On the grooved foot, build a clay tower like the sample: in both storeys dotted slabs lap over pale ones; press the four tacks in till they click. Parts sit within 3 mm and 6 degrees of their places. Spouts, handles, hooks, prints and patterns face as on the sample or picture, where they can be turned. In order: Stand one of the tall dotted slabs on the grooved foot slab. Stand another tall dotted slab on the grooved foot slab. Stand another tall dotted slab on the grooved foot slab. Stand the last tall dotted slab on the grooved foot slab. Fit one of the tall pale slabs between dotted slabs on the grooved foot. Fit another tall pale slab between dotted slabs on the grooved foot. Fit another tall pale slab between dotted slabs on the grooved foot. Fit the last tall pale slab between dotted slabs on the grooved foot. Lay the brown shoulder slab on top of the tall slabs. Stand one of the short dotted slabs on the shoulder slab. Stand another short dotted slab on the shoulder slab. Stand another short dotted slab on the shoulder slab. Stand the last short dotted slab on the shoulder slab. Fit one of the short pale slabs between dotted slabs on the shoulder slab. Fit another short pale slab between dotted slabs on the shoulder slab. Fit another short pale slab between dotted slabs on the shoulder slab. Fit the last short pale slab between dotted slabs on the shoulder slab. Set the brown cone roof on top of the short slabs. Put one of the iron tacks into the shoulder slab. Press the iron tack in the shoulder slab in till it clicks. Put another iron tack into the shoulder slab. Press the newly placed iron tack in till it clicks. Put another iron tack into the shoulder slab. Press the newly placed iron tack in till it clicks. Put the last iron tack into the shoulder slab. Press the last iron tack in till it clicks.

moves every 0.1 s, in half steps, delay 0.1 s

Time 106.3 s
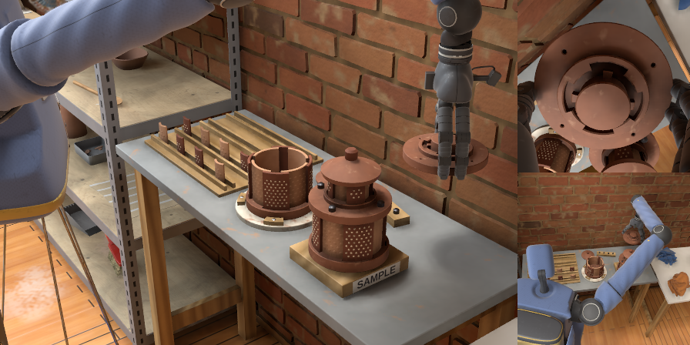C527 R581652564501600500489501401152t500411677i515585678m485586678e481553515

R437436538e470448503
R432444541500498500500e473462495
R428452543e479474488
R428460543e475468494
R426468547e472460501
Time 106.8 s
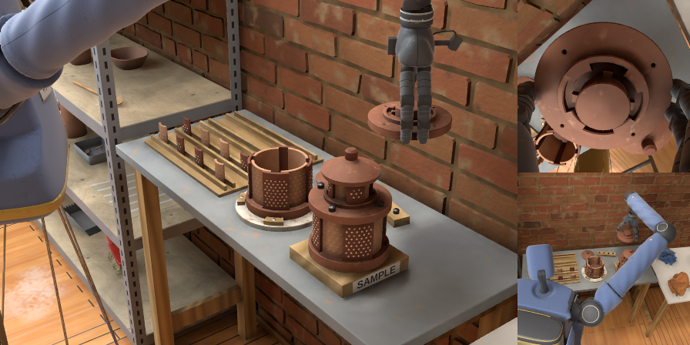C527 R564639574501600500490500401152t500411677i515585678m485586678e472541512

R423476550e478470498
R419482550e485484489
R422490546e491496487
R420498548e493500487
R420506548e497504488
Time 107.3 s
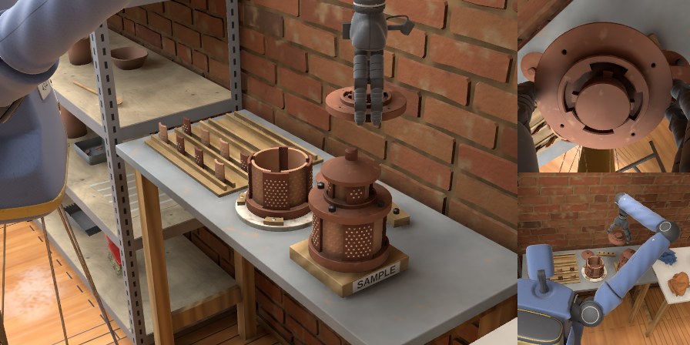C527 R544635587501600500490500401152t500411677i515585678m485586678e465533509

R422510548e499506492
R424516548e503510494
R424522548502498502500e506512495
R426528545e510514497
R430536543e514516501
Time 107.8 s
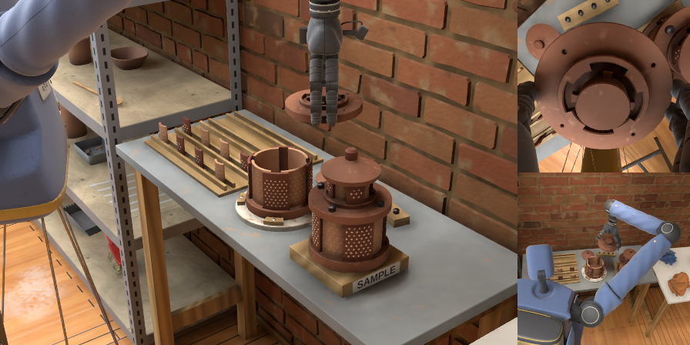C527 R525641599501600501490501400152t500411677i515585678m485586678e465534508

R434544541e519520504
R437548538500498500500e521524508
R445554534e525528510
R451562531e531536507
R460566526e538552502
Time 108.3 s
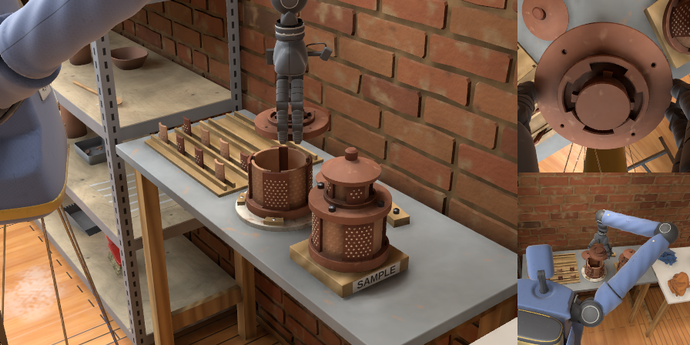C527 R508658610502600500491500400152t500411677i515585678m485586678e471540511

R470566517e534552501
R481554510t500549507i500458505m500456505e524540500
R488536505502500500500e514526499
R494514505e508516495
Re504508496
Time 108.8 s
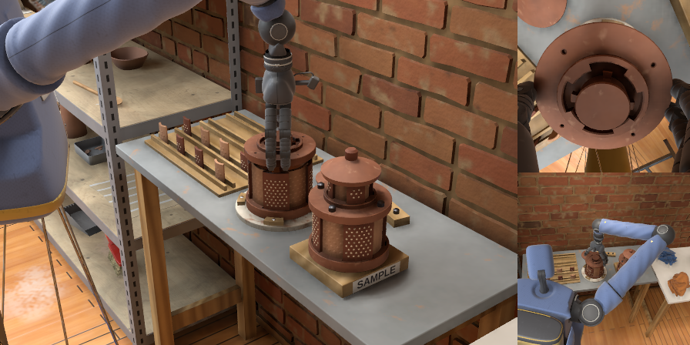C527 R504672612501600501491501400152t500410677i515584678m485585678e477548512

hold
hold
R498502500
R498510500
R498510500
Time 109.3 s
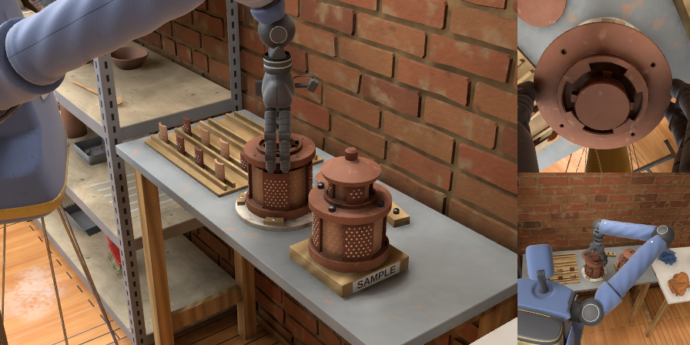C527 R504674612501600501491501400152t500410677i515584678m485585678e478550512

R498502500
R496500500
R496500502
R498502502500502500500
R498504502500504500500
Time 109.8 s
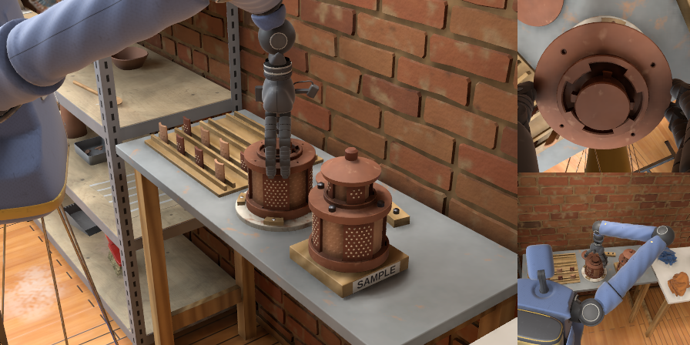C527 R504676612501600501491501400152t500410677i515584678m485585678e479551512

R498500502500504500500
hold
hold
hold
R496498500t500524507i500479505m500479505
Rt500501500i500500501m500500501
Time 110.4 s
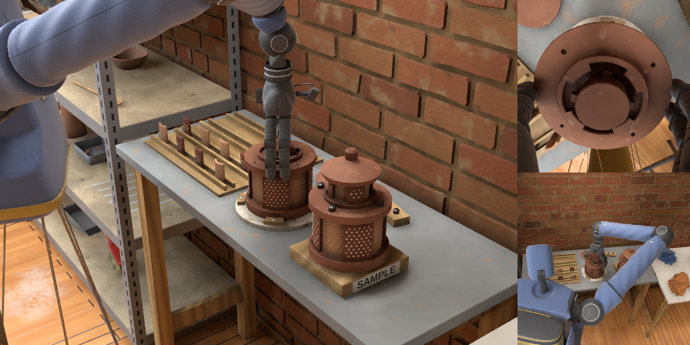C527 R504677612501600501489501401152t500410677i515584678m485585678e479552512

R498496502t500499500i500501500m500501500
Rt500498499i500502500m500502500
Rt500497498i500502500m500502500
Rt500492496i500510497m500509497
Rt500489493i500513494m500512494
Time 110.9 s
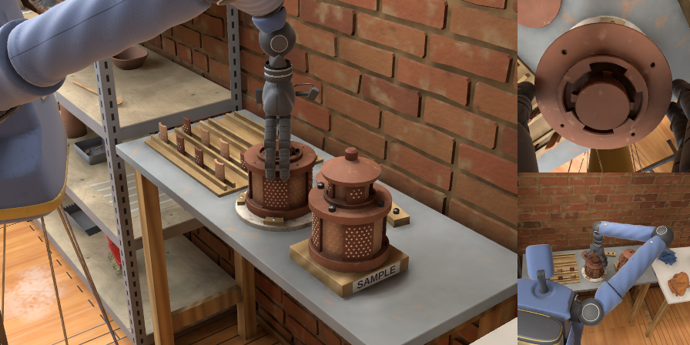C527 R504677612501600501489501401152t500407676i515588678m485589678e479552512

Rt500493496i500510495
Rm500505497
hold
hold
hold
hold
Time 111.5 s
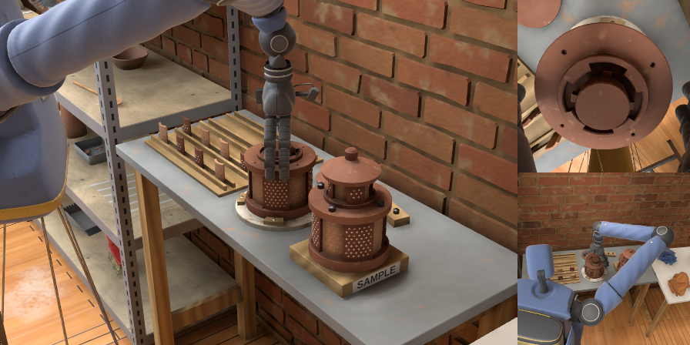C527 R504677612501600501489501401152t500398671i515601672m485600672e479552512

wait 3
R496484500
R496470500e488482497
R498462502e486478497
R496462502e490486497
R498476502
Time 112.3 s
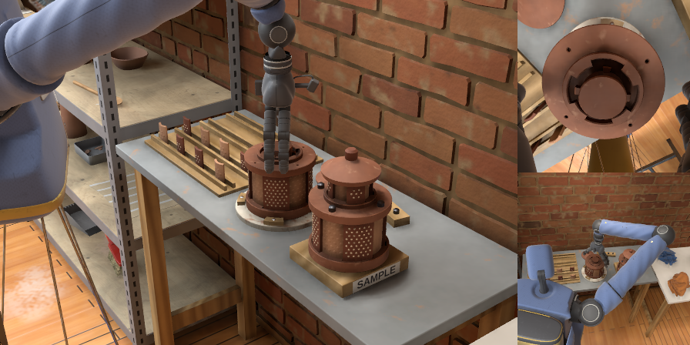C527 R504671612501600501489501401152t500398671i515601672m485600672e477548512

hold
hold
hold
hold
hold
R494464505498502500500t500512506i500490506m500491505
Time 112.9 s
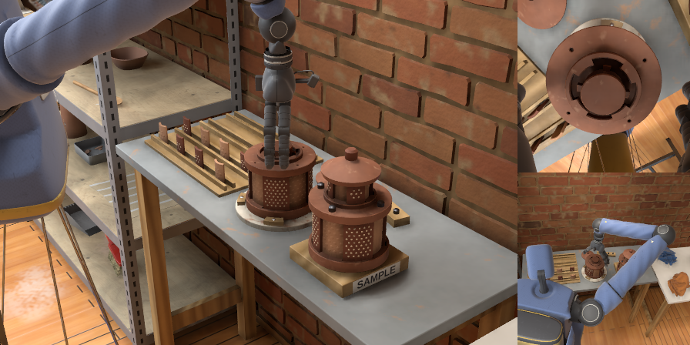C527 R504670612501600501489501401152t500398671i515601672m485600672e476548512

R491436513498508500500t500515506i500486506m500488506
R478436540498522500500i500486505m500488505
R462458566496538500500i500488501m500490502e508474558
R454480587494550503500t500500501i500488500m500487501e520480584
R449498595494556503500t500501500i500489500m500488500e529494594
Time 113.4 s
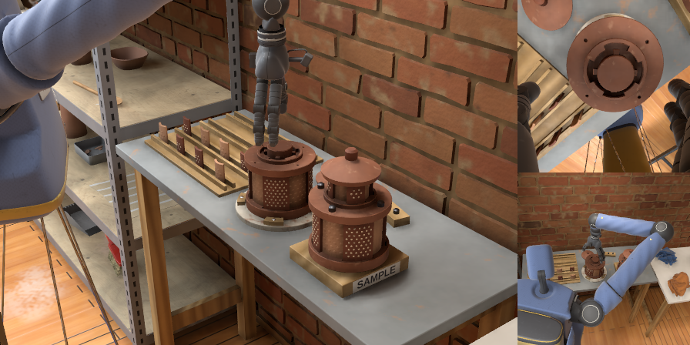C527 R500659620501600500473500404151t500412677i515585678m485587678e475541518

R449518593496556504500t500506500i500489500m500489500e535512591
R449534591498556504500t500511500i500489500m500489500e539526589
R456552581498550504500t500511500i500489500m500489500
R459568572498544504500t500510500i500489500m500489500
R467582555498534502500t500509500i500488500m500489500
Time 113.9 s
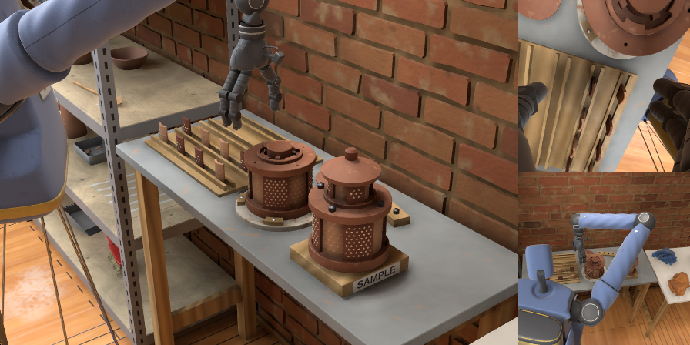C527 R488665644497600496430495429123t500422677i515567678m485568678e484544544

R478588538500524502500t500508499i500488500m500488500e537564547
R486578521502514502500t500509499i500488500m500488500
R493554511502506500500t500509500i500488500m500488500
R496528502t500510500i500488500m500488500
Rt500511500i500488500m500488500
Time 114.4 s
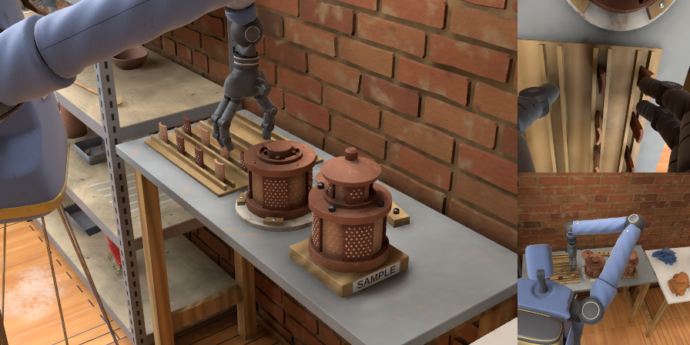C527 R483686653494600496417493444091t500436677i515549678m485551678e493558556

Rt500511500i500488500m500488500
Rt500510500i500488500m500488500
Rt500512500i500488500m500488500
Rt500512500i500487500m500487500
R498500502t500512500i500493500m500488500
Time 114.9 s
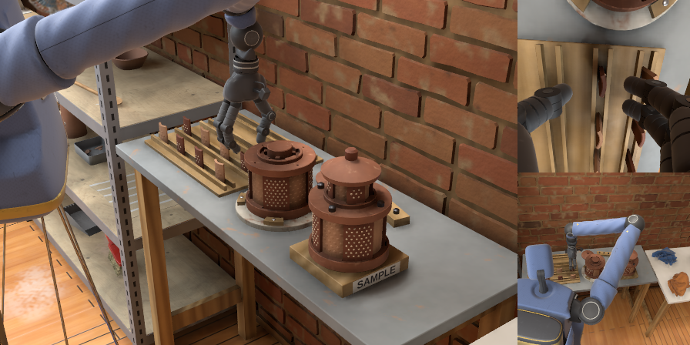C527 R483687653495600496418493444057t500453677i515531678m485533678e494559556

Rt500512500i500494500m500494500
Rt500512500i500496500m500495500
R498498500t500513500
Rt500501499i500498499m500497499
Rt500504498i500495498m500495498
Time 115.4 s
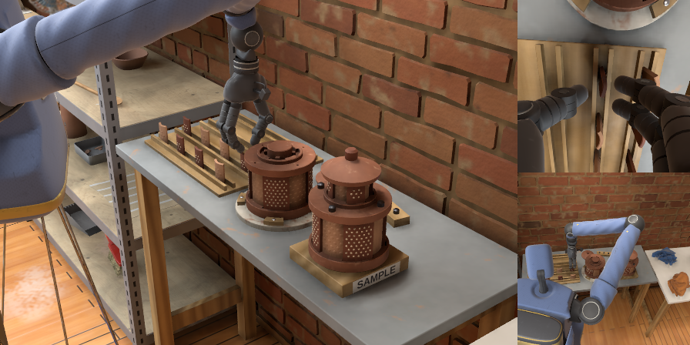C527 R483687653495600496418493444027t500472677i515521678m485521678e494559556

R498504502t500501500i500499500m500499500
R498516502t500507499i500497499m500497499
R496528502t500510498i500495499m500495499
R496532500t500511497i500493498m500493498
R498532502t500498501i500503501m500503501
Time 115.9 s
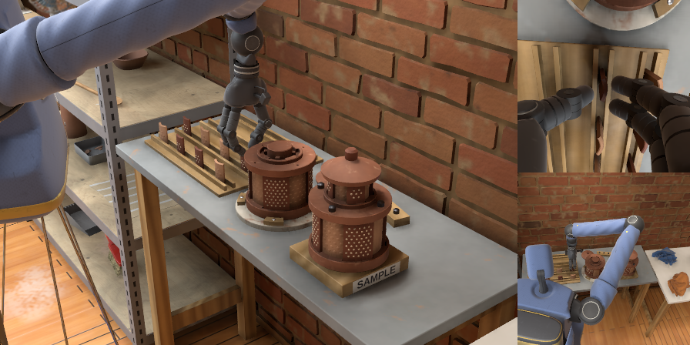C527 R483691653494600496418493444015t500479675i515517677m485517677e495561557

R498526502t500496503i500506502m500506502
R498516502e504510502
R498506500
Ri500501500
Rm500501500
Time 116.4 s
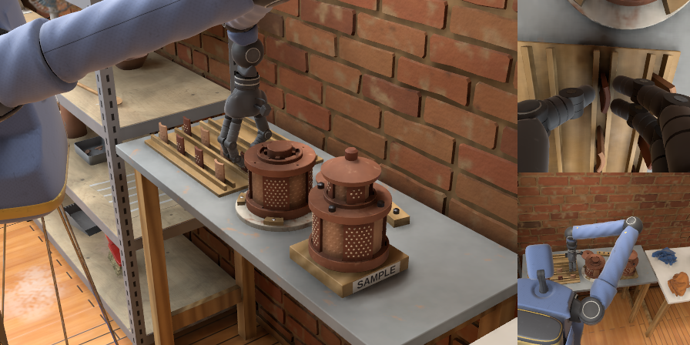C527 R483697653494600496418493444019t500478677i515520678m485520678e496565558

hold
Rt500506500i500495500m500494500
Rm500494500
Rt500506500i500495500m500494500
Rt500506500i500495500m500494500
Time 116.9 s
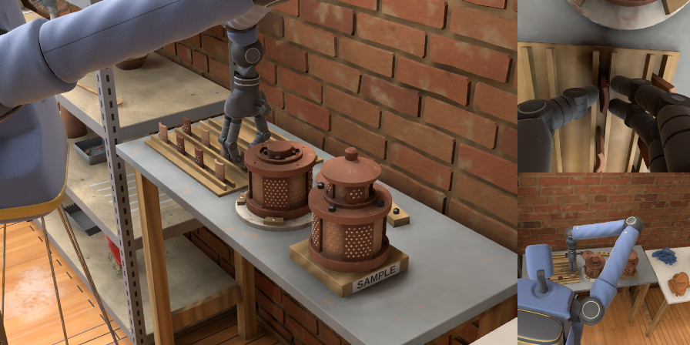C527 R483697653495600496418493444010t500483677i515516678m485516678e496565558

Rt500506500i500495500m500494500
Rt500506500i500495500m500494500
Rt500501500i500494500m500499500
Rt500505497i500497498m500496498
Rt500510495i500494497m500493496
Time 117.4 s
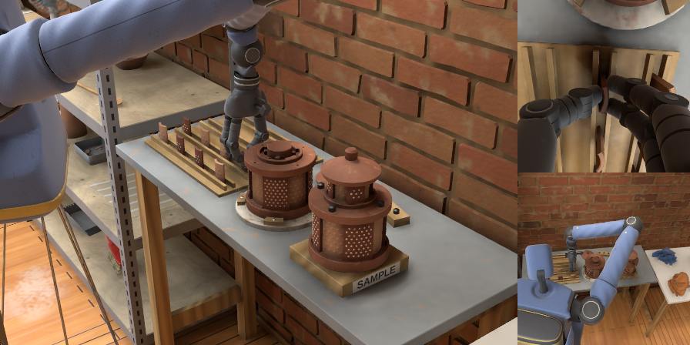C527 R483697653495600496418493444001t500488678i515511679m485511679e496565558

Rt500514493i500493496m500490495
Rt500512494i500492496
R498480502
R498450502
R498420498
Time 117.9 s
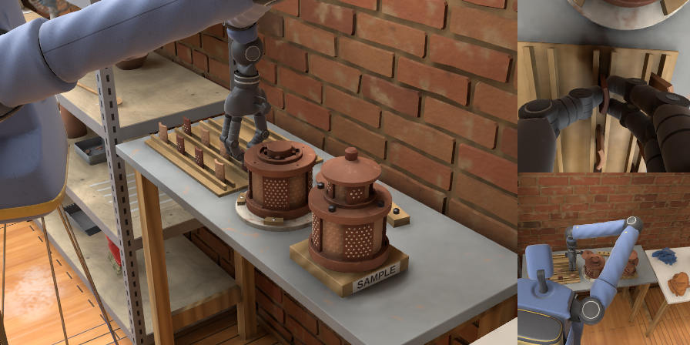C527 R483695653495600496418493444000t500489676i515511678m485510678e496564558

R499400494500498500500e473440471
R503394488500494502500e466436465
R508396479500490502500e465440455
R513402467500484502500e466448445
R520406454502478504500e463452435
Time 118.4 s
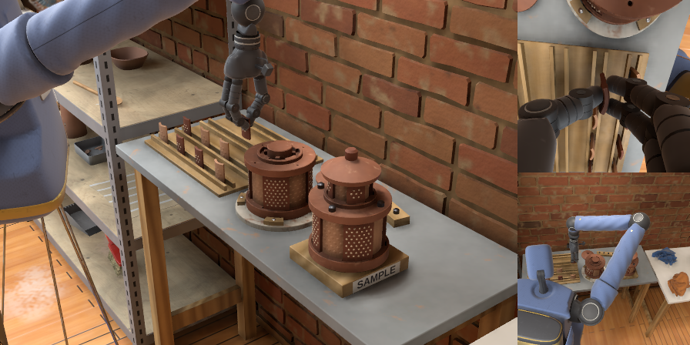C527 R485666648494600497422494438000t500489676i515511677m485510678e486546546

R524420441503472506500
R529432429503466506500
R532448420503462506500e455460430
R538464414501460508500e448450439
R539478410501458508500e458468444
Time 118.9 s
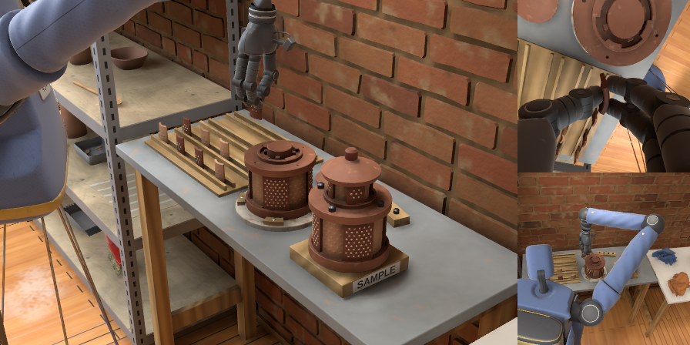C527 R493650628489599498446492416000t500489676i515511677m485510678e474534527

R539494408501456508500e472492444
R539512408501456508500e483504451
R536526418501460506500e492510465
R526534439498470504500
R511538467498482502500
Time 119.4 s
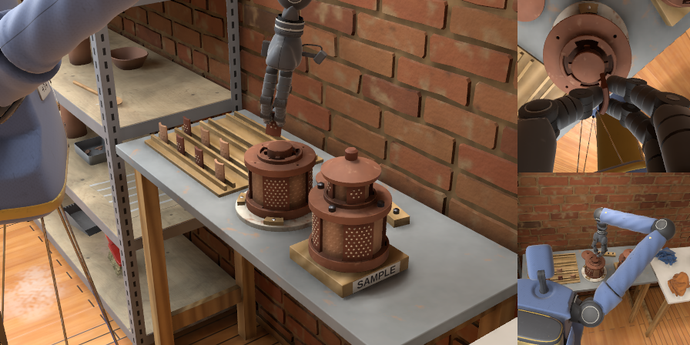C527 R502653606484599495477492403000t500489676i515511677m485510678e469534516

R503530490
hold
R498500502
R496498500
R496498500
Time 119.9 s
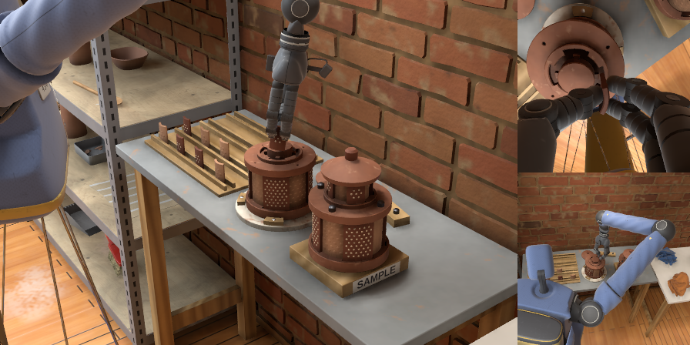C527 R503658603483598494482491402000t500489676i515511677m485510678e471537515

hold
hold
R496496504
hold
hold
hold
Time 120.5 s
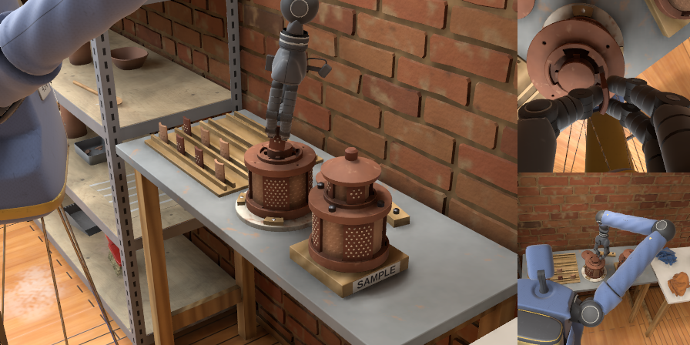C527 R503658603483598494482491402000t500489676i515511677m485510678e471537515

R498508502500494502500
R498518504502490504500
R498522504502492502500
R498516502
R498508502
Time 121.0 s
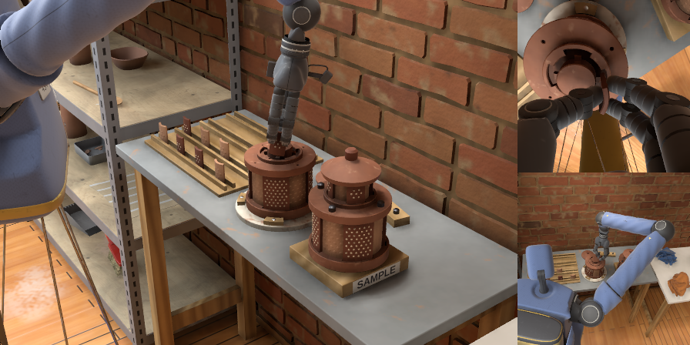C527 R503662604482598494488492401000t500489676i515511677m485510678e472539515

R498504502
R500502500
R502500500500500498500
R498500500499500490500
R490502503500500484500
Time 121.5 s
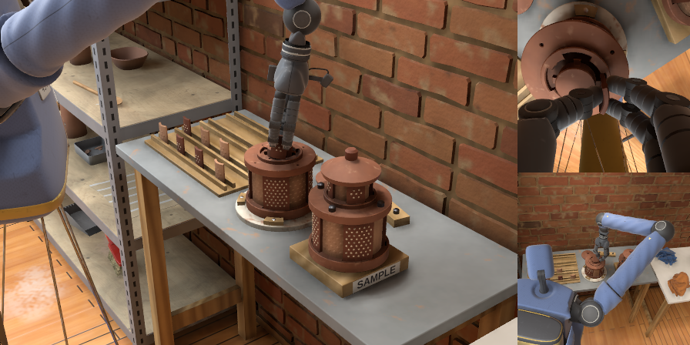C527 R504664604483598494487492401000t500489676i515511678m485510678e473540515

R484504504500500480500e488494485
R484506502500500480500e489494489
R488504503501500486500
hold
hold
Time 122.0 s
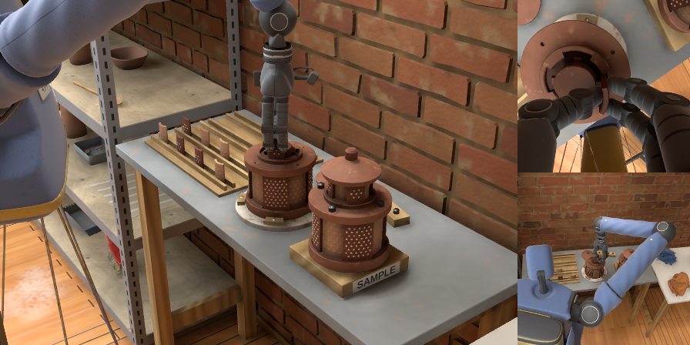C527 R502665604498600494486494401000t500489676i515511677m485510678e470538513

hold
Rt500508497i500493498m500492497
Rt500503499i500498499m500497499
Rt500499500i500501500m500501500
Rt500498500i500502500m500502500
Rt500497500i500503500m500503500
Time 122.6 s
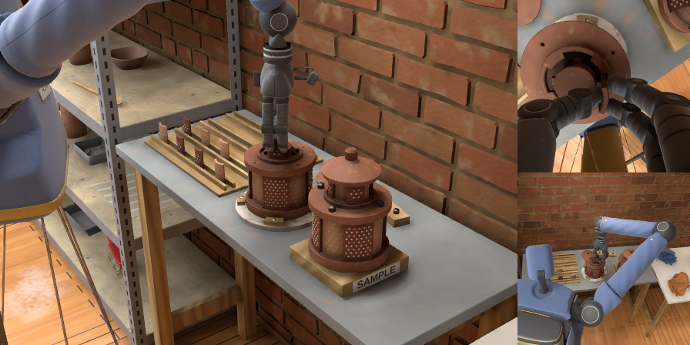C527 R502665604498600494486494401002t500488677i515513678m485512678e470538513

Rt500496500i500504500m500504500
Rt500492500i500507500m500508500
Ri500505500
Rt500495500
hold
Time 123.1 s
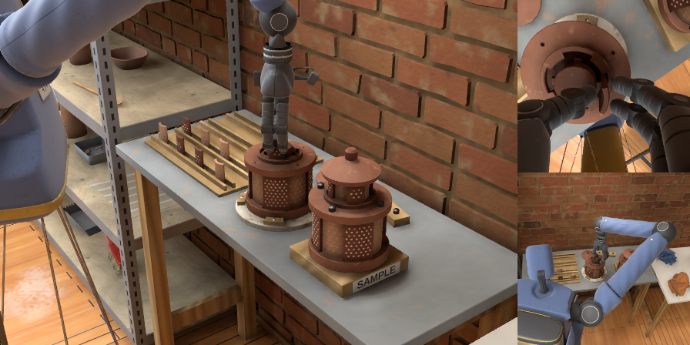C527 R502665604498600494486494401017t500480677i515519678m485519678e470538513

Ri500501500
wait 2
R496464502
R493432507498502500500
R471428531498512498500
R447450557500524500500e495472535
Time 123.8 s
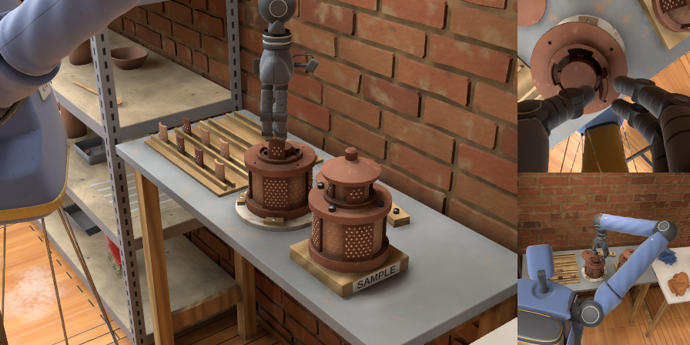C527 R500655606498600494483493402019t500478677i515520678m485521678e467533514

R435480577500530500500e511484549
R432506583500532500500e526500558
R430528583500534500500e534514563
R432534581500534500500e537518567
R427540580500534502500e539524570
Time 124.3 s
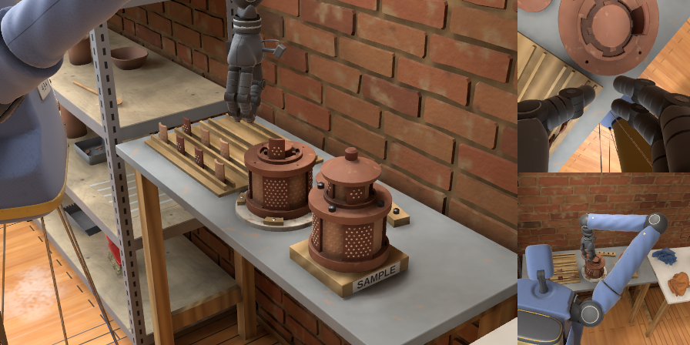C527 R484656625497600494457493410019t500478677i515520678m485521678e471531526

R429542579502532502500e537526573
R433546577502530500500
R433550577500530500500
R435554575500530500500
R439556572502530500500e532544583
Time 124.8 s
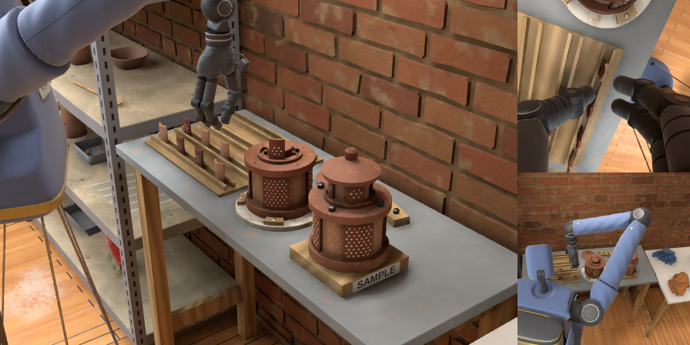C527 R467669646496600494433493426019t500478677i515520678m485521678e481537549

R440560568502528500500e530546583
R442562564502526502500e528550582
R458556546502520502500
R475546529502512500500
R487524513
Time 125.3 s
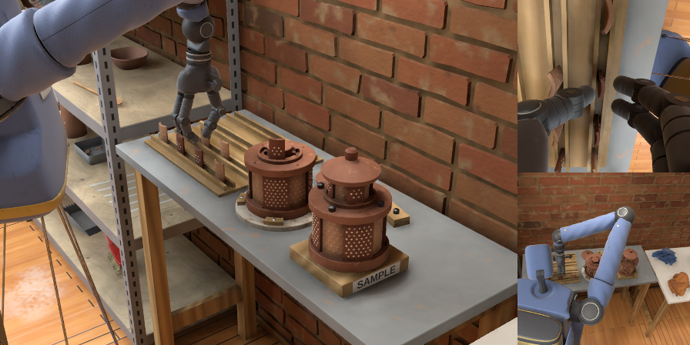C527 R454685662494600496418493443019t500478677i515520678m485521678e489548572

R494506505500502500500
hold
hold
R498512502
R498524504
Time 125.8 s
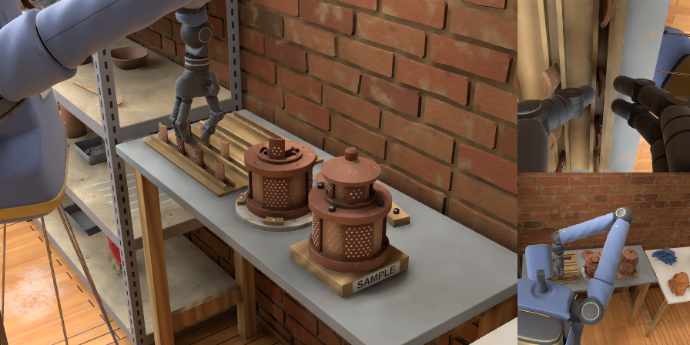C527 R453688663495600496417493444019t500478677i515520678m485521678e490551575

R498532504
R498532502
R496530500
R496522500
R496512500
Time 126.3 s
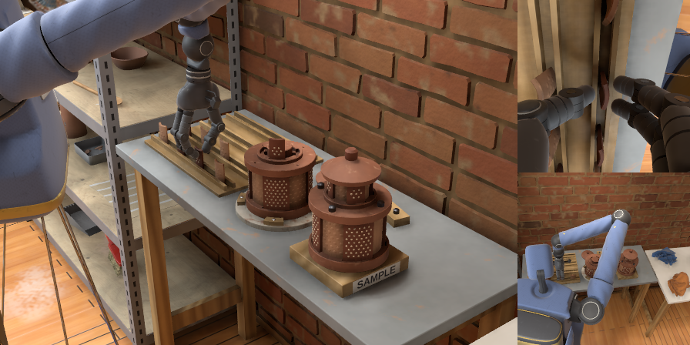C527 R453696663494600496418493444019t500478677i515520678m485521678e492557578

hold
R498498502
Re500498498
hold
hold
Rt500505500i500496500m500496500
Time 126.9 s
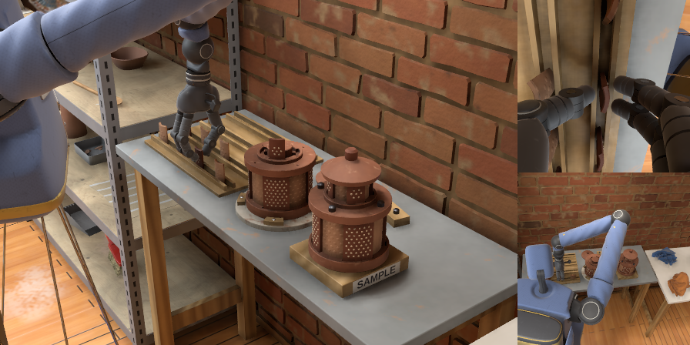C527 R453697663495600496418493444019t500478677i515520678m485521678e493557578

Rm500495500
Rt500505500i500495500m500495500
Rt500505500i500495500m500495500
Rt500505500i500495500m500495500
Rt500505500i500495500m500495500
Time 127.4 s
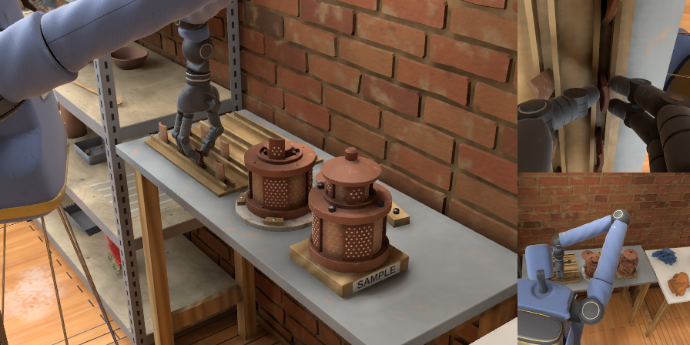C527 R453697663495600496418493444008t500484677i515515678m485515678e493557578

Rt500505500i500495500m500494500
Rt500501500i500495500m500494500
Rt500504498i500497499m500497499
Rt500509495i500495497m500494496
Rt500514494i500493496m500492496
